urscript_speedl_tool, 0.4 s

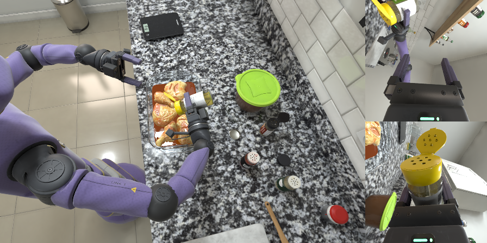R 35 611 350, -21 -1 98, -42 -90 -10, 53. L -130 500 377, 92 0 -38, 13 -94 32, 68. Camera 828, 1 92 40, 100 -1 0

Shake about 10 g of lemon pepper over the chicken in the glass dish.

speedl(in_tool([0.004, 0.108, 0.000, 0.01, 0.03, -1.63]), a=5) # right
rq_move(91) # right
speedl(in_tool([-0.002, 0.000, -0.001, 0.00, 0.00, 0.00]), a=5) # left
rq_move(0) # left
